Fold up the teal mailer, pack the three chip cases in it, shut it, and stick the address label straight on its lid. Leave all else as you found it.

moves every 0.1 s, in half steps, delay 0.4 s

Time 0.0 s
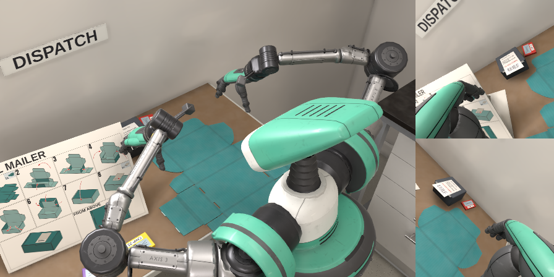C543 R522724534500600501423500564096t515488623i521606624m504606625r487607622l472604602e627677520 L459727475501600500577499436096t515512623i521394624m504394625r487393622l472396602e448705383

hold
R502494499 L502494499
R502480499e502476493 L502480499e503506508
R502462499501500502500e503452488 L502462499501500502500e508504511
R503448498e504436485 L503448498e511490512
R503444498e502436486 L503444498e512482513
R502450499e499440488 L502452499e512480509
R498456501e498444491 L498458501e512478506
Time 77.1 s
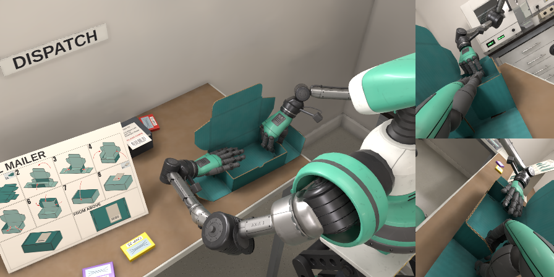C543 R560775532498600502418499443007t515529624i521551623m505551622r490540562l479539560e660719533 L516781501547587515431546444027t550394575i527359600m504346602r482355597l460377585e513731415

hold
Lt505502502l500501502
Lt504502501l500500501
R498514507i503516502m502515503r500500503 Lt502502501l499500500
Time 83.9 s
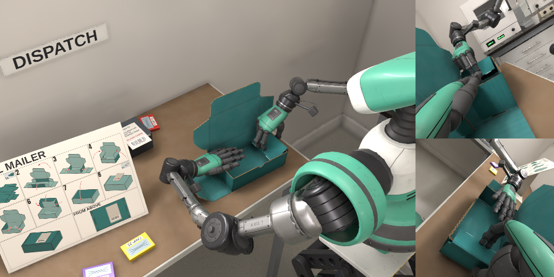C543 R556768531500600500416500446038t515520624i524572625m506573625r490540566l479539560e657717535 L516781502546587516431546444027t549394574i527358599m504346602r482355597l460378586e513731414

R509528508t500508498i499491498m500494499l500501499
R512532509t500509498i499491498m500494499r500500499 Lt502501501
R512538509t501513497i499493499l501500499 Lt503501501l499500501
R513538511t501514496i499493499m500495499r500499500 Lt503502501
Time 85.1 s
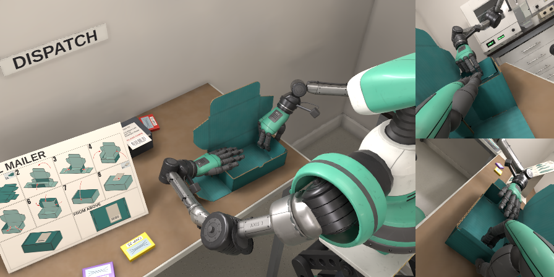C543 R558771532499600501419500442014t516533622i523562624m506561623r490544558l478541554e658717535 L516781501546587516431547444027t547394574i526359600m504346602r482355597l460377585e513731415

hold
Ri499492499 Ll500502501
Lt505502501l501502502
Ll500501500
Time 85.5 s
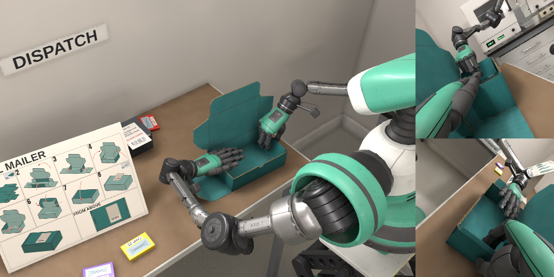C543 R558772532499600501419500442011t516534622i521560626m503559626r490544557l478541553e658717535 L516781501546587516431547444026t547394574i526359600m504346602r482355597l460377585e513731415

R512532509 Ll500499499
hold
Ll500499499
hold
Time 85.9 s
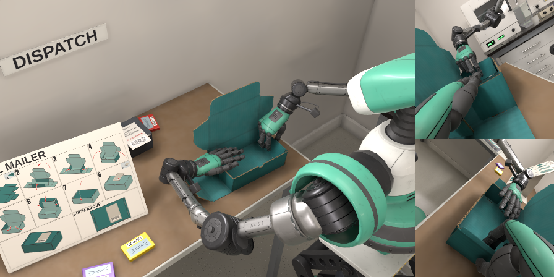C543 R558772532499600501419500442010t516534622i520560627m503559626r490544557l478541553e658717535 L516781501546587516431547444026t547394574i526359600m504346602r482355597l460378586e513731415

hold
R508510507t501510498i502487495m503492496r500496507l501498506 Ll500501501
R505490504t503526490i500479491m502485491r500496505l501499504 Lt505502502
R502488503t505537481i498472487m501478487r500498502l500500501 Lt504502502
Rr500501498l500500498 L505516496l500501501
Rt506539479l501500498 L504514495t503502502l500501502
R502498503r500501498l501501498
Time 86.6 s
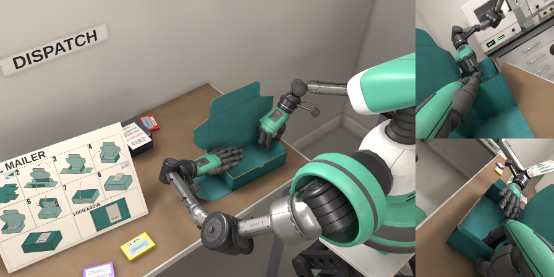C543 R559771532500600501419501442010t515534622i521560627m504559626r490543558l479540554e658717535 L516781501547587516431547444026t547394574i526359600m504346602r482355597l460376584e513731415

Rr500501498l501501498 L502512496
Ri495474488m498480489r500501498l500500498 Lt504503501l500500499
Rl500500498 L502510496l500501501
Lt504503501l500500499
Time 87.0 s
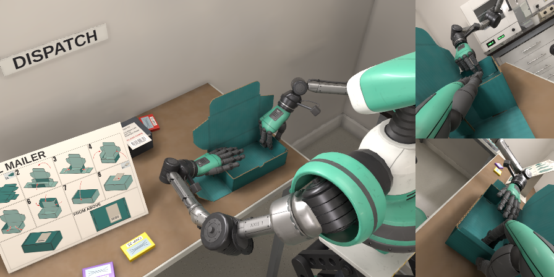C543 R559770532500600501418501443007t516535623i523557626m507557625r490542559l479540555e658717535 L516781501546587516431547444027t551395575i526359600m504346602r482355597l460377585e513731414

R501508502 L504508495t505502501
R501518502 Ll500499499
R500522500t506538478i494474487r500500499l500501499 Lt504501500
R500522500 L503508498t501500499
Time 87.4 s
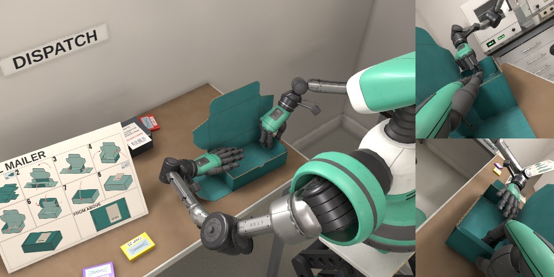C543 R559770532500600500418500443006t516536623i524557627m506557625r490543557l479540553e659717535 L516781501546587515431546444028t551395575i526359600m504346602r482355597l460378586e513731414

R498528501 Lt500500499
R498532501t505537480
hold
Lt501500500
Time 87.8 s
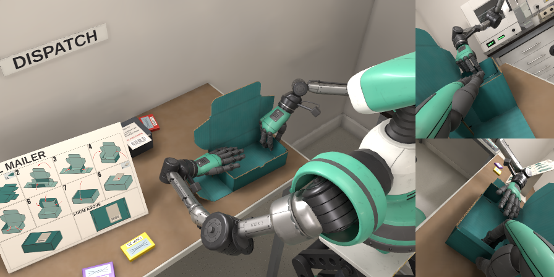C543 R559771533500600500418500443005t516536623i524556626m506555625r490544556l478541551e659717535 L516781501547587515431546444029t554396575i526359600m504346602r482355597l460377585e513731414

Ll499500500
R500530500 Lt501500500
Rt504537481i495478489
Rt503530486i496482491m499487492
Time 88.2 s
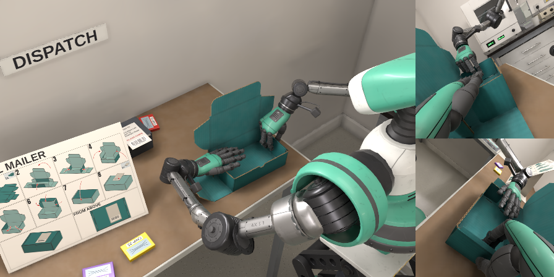C543 R559772533499600501418500443004t516535623i524554626m506554624r490544555l478542551e658718534 L516781501547587515431546444027t551395574i526358600m504346602r482355597l460377585e513731414

R500532500t502523491i497485494m500490495 Lt501501501
Rt501519493i498487495m501492496
R500532503t501516495i499490496m503495497 Ll501500500
Rt501514496i497491497m500496498 Lt501501501
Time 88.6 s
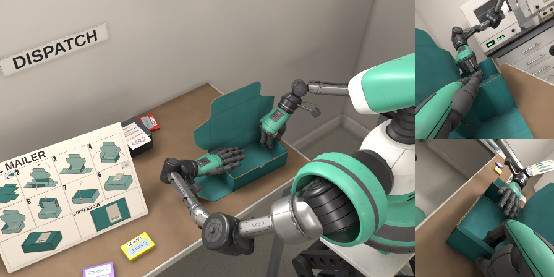C543 R559772533500600501418500443003t516535623i524554626m506553624r490544555l478542551e658718534 L517781501547587515431546444027t551394573i526358600m504346602r482355597l459377585e513731414

Rt500513496i497493497
Rt500513496m500498499r499500502
Rt500512497i499494498
Rm500499500 Ll500501500
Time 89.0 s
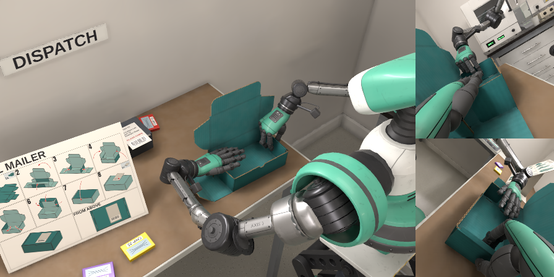C543 R559772532499600501418500443004t516533623i524552625m506552623r490543554l478542551e658718534 L516781501547587515431546444027t550394574i527358599m504346602r482355597l460377585e513731414

Rt500507499i499497499r500500501
Rt500502500i499500500m499500500
Rt500500499i499501500m500501500r501500500 Lt501501501l500501501
R505526504t500500499i500502500m500502500r500500501 Ll500500501
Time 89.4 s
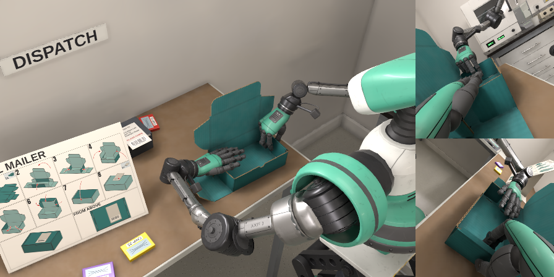C543 R559772532499600502418500443005t516532624i524552625m506552623r490543554l478542551e658718534 L516781501547587515431546444027t550394574i527358599m504346602r482355597l460377585e513731414

Rt500499499i500503500m500503500
Rt500499500i500503500m500503500r499500501 Ll500501501
Rt500497500i500509500m500509501r499500505l500499502 Ll500499500
Rt499497500i500512499m501511501r500498510l500499503
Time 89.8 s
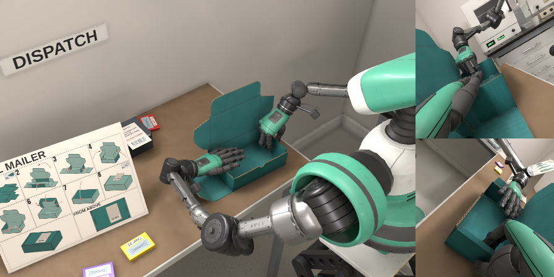C543 R558773532499600502418500443008t516530624i523552625m505552623r490543552l478542551e658718534 L516781501547587515431547444027t550394574i527358599m504346602r482355597l460378585e513731414

Rt499497501i500512499m501510502r499500512l501497504
Rt499500500i500508499m501504501r500499517l501499505 Ll500499499
R508522504t499502500i501503500r500499515
R508520504t500504500i501498501r500499514l501500503e501498502
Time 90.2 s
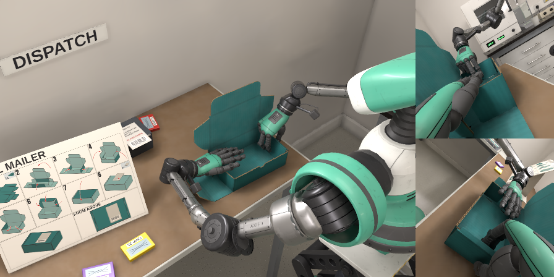C543 R558773532499600502418500443015t516527624i523557626m505557623r490543551l478541551e658718534 L516781501547587515431547444027t550395574i527358599m504346602r482355597l460378586e513731414

R507516502i500496501m500499500r499501517
R505508504r499500515l500500502
R504508502t500501500r499501516l500500502
R501522502 Ll500501500
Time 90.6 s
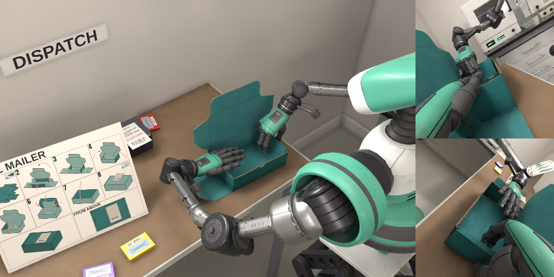C543 R558772532498600502418500443027t515526624i523569625m506566625r490541558l478539557e658718534 L516781501547587515431546444027t550395574i527358599m504346602r482355597l460376584e513731414

R500534500i500498500m500499500
R501538502
R501536502 Ll500501500
R501528502i500499499r500504510
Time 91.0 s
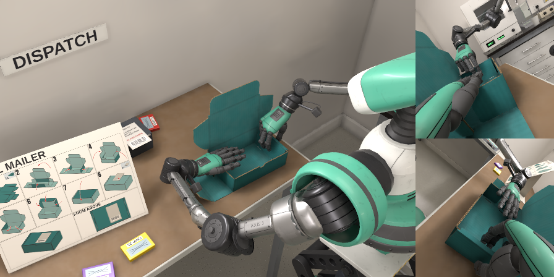C543 R559771533498600502418500443022t515529624i523566626m506566625r490539568l478539559e659717535 L517781501546587515431546444028t550395574i527358599m504346602r482355597l460376584e513732414

R501520502
R500510500 Ll500501501
R500504500 Lt501500500
R500506500r500503508
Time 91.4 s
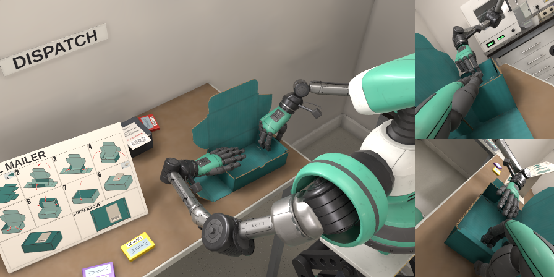C543 R559771533497600502418499443021t515529624i524565626m506565625r490538566l478539560e659717535 L517780501546587515431546444027t550395574i527358599m504346602r482355597l460378584e513731414

Rr500503507
Ri500498500
hold
Rt500504500i500501500r500500498 L499510498t500501501
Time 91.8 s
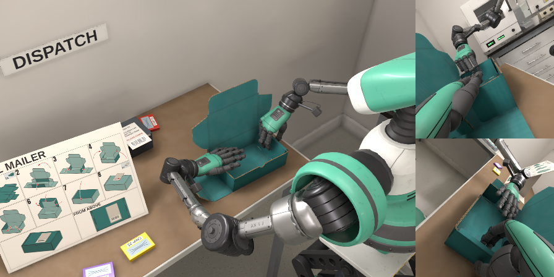C543 R559770533499600501418499443021t515529624i524565625m506565625r490540570l478539560e659717535 L516781501546587515431546444028t551395574i527358599m504346602r482355597l460379585e513732414

R500506500t500505500r500500496 L499514498l499500501
R500502500 L499516498
R503498500t500504500 L500520497l499499500
R503496500t500505499i500498500m500497499r499500499 L502522496l500500501
Rt502521492i499490497m499489496r499500497l501500498 Ll500499500
Rt504534483i498482494m499482492
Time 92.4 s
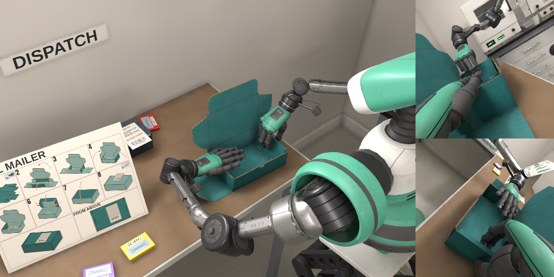C543 R559770533499600501418499443020t515530624i524565625m506565625r491541569l478539560e659716535 L516781501546587516431547444027t550394574i527358599m504346602r482355597l460379585e513732414

Rt506538478i497480492m499480490r500500497l501500497 Lt501501501l501501501
Ri498487495m499486493r500500497l501500497 Li500499498l501503503
Rt505535479i498486494m499485492 Ll500500499
R496504501r500500497l500500498 Li500498497
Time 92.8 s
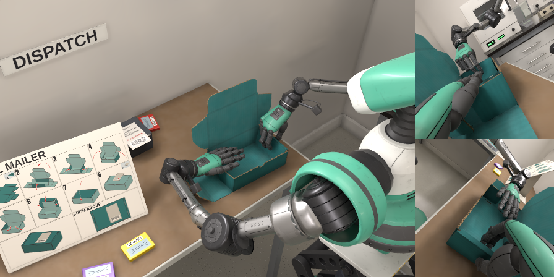C543 R560769533500600500418500443013t515536624i524564625m506563625r490541566l479539559e659716535 L516781502546587517431547445027t549394574i527358599m504346602r482355597l460377585e513732414

R494514499r500500497l500500498 Lt502501502i500497497l499496495
R496522498l500500498 Ll499497495
R496524498m497485493r500501497l500501498 Ll499497495
R496530498 Lt501501501i500498497
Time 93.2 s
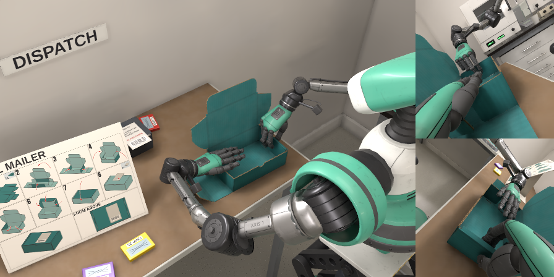C543 R560769533500600500418500443003t515540622i523559623m506558623r490541562l479539556e659716535 L516781502545587517431547445027t549394574i526359600m504346602r482355597l461381589e513732414

R496534498 Li500499499l499498496
R496538501i497486495r500501498l500501498 Lt502502501i501500500l500498496
R496540501 Li500501501l500498495
R496542501
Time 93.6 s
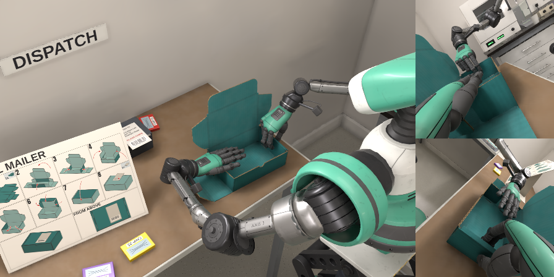C543 R560770533499600500418500443003t516540622i524558623m508558623r490540560l479539554e659717535 L516781502545588517431546445028t550394574i526357597m504346602r482355597l460378587e513732414

Lt504501501
Lt504501501l499498496
Ll499500498
hold
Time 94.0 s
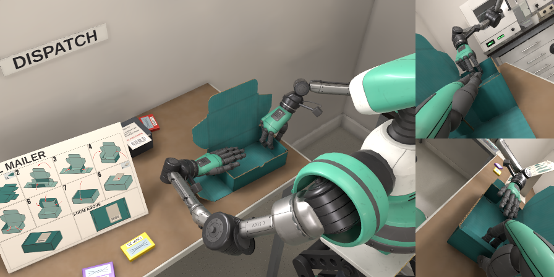C543 R560771533499600500418499443003t515539622i523557623m503557622r490542557l478541551e659717535 L516781501546587516431546445028t547394574i527356597m504346602r482355597l460377585e513731415

Lt503502501l500501501
Ll500501502
Lt504502501
Ll501501503
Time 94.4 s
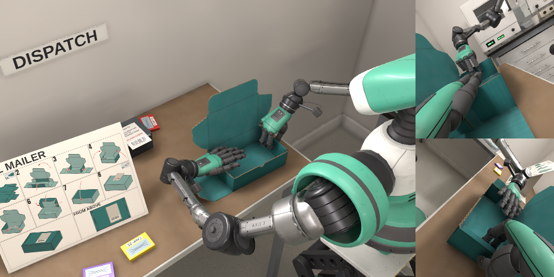C543 R560771533499600501418499443003t515539622i523557623m503556622r490542556l478541551e659717535 L516781501546587516431546444028t549394574i527356597m504346602r482355597l460375580e513731415

Rt505534482i498488495m502488494r500501499l500501500
R497538502t504530486i498491497m502490496 Ll501501503
R495538504498500497500t503527488i498492497m502492497
Rt503524490i499493498m501493498 Ll500501502
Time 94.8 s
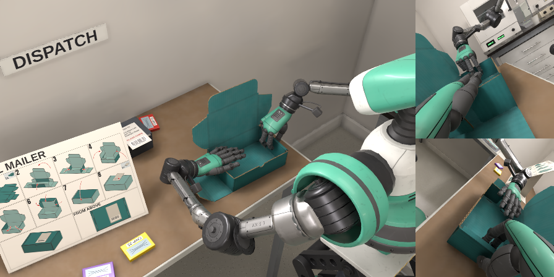C543 R560771533499600501418499443003t515539622i523557623m503556622r490542556l478541551e659717535 L516781501546587516431546444028t548394574i527356597m504346602r482355597l459376581e513731415

Rt502523490i499494498m501494498 Ll500501502
Rt502522491i499495498 Ll500501502
R497534502t502521491m500495498 Ll500501502
Rt502521492i499496499
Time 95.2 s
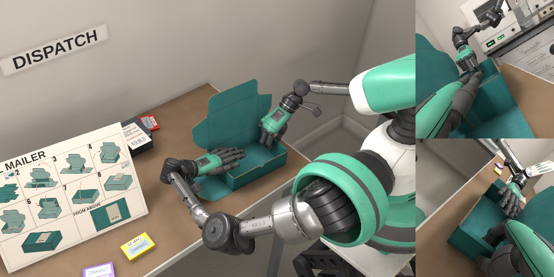C543 R560771533499600501418499442003t516538623i523557623m505556622r490544555l478542551e659717535 L516781501546587516431546444028t549394574i527356597m504346602r482355597l460377584e513731415

Rt501520492m500496499
hold
hold
hold
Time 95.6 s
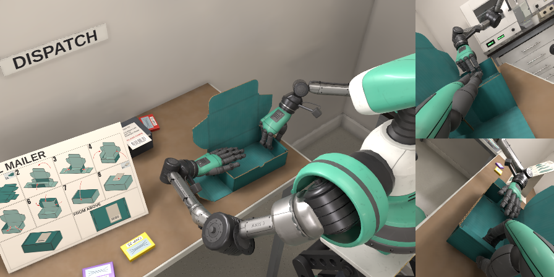C543 R560772533499600501418500442004t516537623i522557623m506556622r490544555l478542551e659717535 L516781501546587516431546444028t549394574i527356597m504346602r482355597l460377586e513731414

Rt501517494i500498499m500497499 Ll499500500
Rt500515495i500499499m500499499
Rt500513496i501500500m500499500
Rt500512496i500501500m500500501 Ll499499498
Rt500512497
Rt500511497 Ll500498498
R500532503 Ll501500500
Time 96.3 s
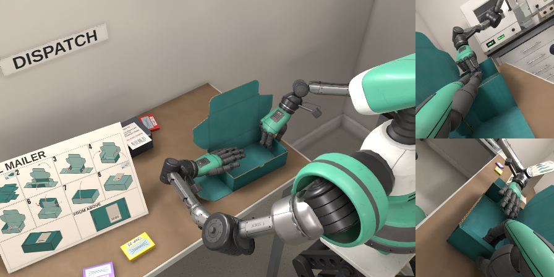C543 R559772533498600502418500442005t516536623i522557623m506556622r490544554l478542551e659717535 L516781501546587516431547444028t549394574i527356597m504346602r482355597l460378586e513732414

Ri501501501m500501500 Ll501501501
Rt500508498i501502501m500502500r500499502l501499501 Ll500501500
Rt499501499i501504501m500505501r500498505l501498505 Lt504502501l500501501
R501530504t499495500i501506501m500507501r500497510
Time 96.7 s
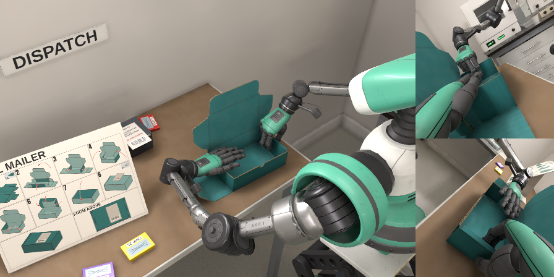C543 R559772533498600502418500442007t516535624i522558623m506556623r490543553l478542551e659717535 L516781501546587516431547444028t549394574i527356597m504346602r482355597l459376584e513732414

R501528504t499494500m500506501l501498507 Ll500501502
R504518505t499495500i500503501m500504501r499498511 Ll500501501
R505508506r499499511l501499504
R504514505t499499500r499500511l500500502
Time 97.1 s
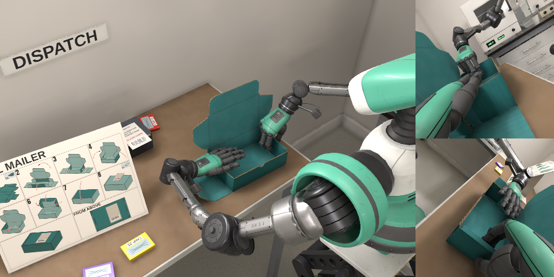C543 R559772533498600502418500442011t516534624i523560624m506560624r490542553l478540553e659717535 L516781501546587516431547444028t549394574i527356597m504346602r482355597l460377585e513732414

R501526504r500500509
R502534503t500501500r500501509
R502536503r500501510
R502528503
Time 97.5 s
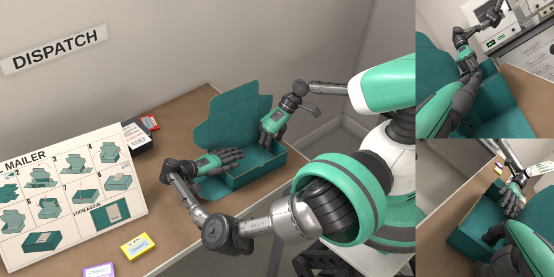C543 R559771533499600502418500442021t515528624i524565625m506565625r490540561l479539559e659717535 L516781501546587516431547444028t549394574i527356597m504346602r482355597l461378586e513732414

R502520503r500502511 Lt503501500
R501510502r500502512
R501502502r500502512 Ll499500500
R498502501r499503511
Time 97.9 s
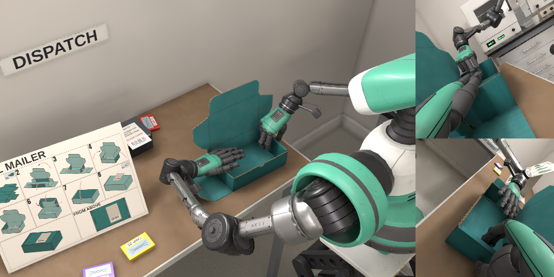C543 R559772533497600502418499443021t515529624i524565625m506565625r490539561l478539560e659717534 L516781501546587516431547444028t549394574i527356597m504346602r482355597l460378586e513731414

R497506500 Lt503502501
Rr499503506
Rr499503505 Lt503502502
Rr500502504 Lt503501502
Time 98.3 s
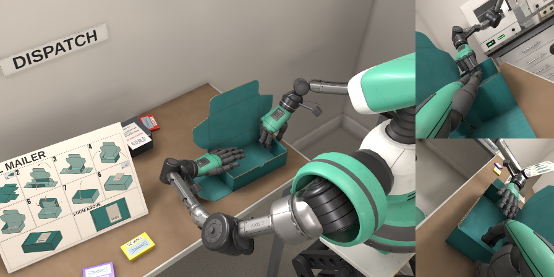C543 R560770533498600501418499443021t515529624i524565625m506565625r490540568l478539560e659717535 L516781501546587516431547445027t549394573i527356597m504346602r482355597l460378586e513732414

Rt500503500i500496500m500496500r500500497 L506518498
Rt500504500i500495500m500495500r501499495 L517512503t502501501e502500499
R497510500i500495500 L524508505496502498500t501502501
Rt500503500i500495500m500495500 L521506505t501501501
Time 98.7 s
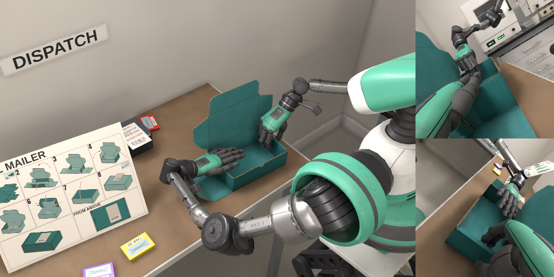C543 R559770533499600501418499443021t515529624i524565625m506565625r489541571l478539560e659717535 L516781501546587516431547444028t548394574i527356597m504346602r482355597l460378585e513732414

Rt500501500i500495500m500495500 L515504504t505502501l501499500
Rt500498500i500495500m500495500 L510496500t505502501
Rt500498500i500495500m500495500 L503480498
Ri500499500m500495500 L495458496l500501502
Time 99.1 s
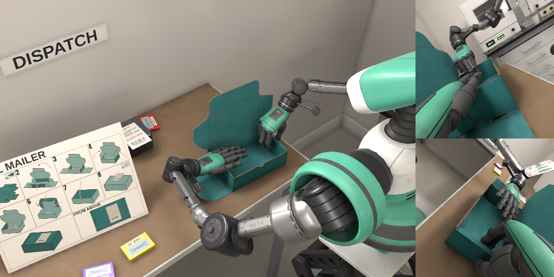C543 R559771533500600500418500443013t515532624i524560625m506560625r490541566l478539560e659717535 L519781503546587515431546445028t548394575i527356597m504346602r482355597l460378586e513731413

Rt501513497i499494497m500495497r500500499l500500499 L483436487502498499500t503500499l499500500
Rt503529489i497487494m499488493r500500497l501500497 L468412466506494498500l500500499
Rt505541479i495480490m498482488 L455410451510492497500
R502502499500498500500t505540478m498482488r500500497 L452434448512492496500e479480438
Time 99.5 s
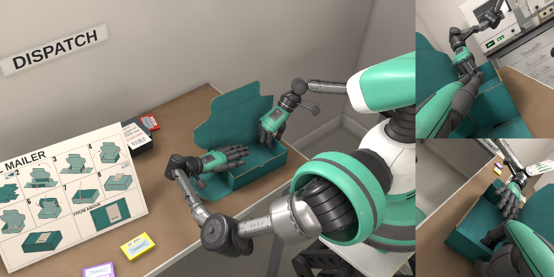C543 R559771533500600500418500443009t515531624i524555626m506555626r490540566l478539560e658717535 L520778503546587515431546444030t552396576i527356597m504346602r482355597l460377585e513732413

R502502499500496500500t505540478i495479490m498480488r500500497l501500497 L453464450512494496500t501500500l500501501
R503502500500494500500 L453476453510492497500l499498497
R503502500500494500500i494479489r500500497 L453482453510492497500t501500500
R504502502500492500500r499500497l500500498 L452484451510492497500t498499500
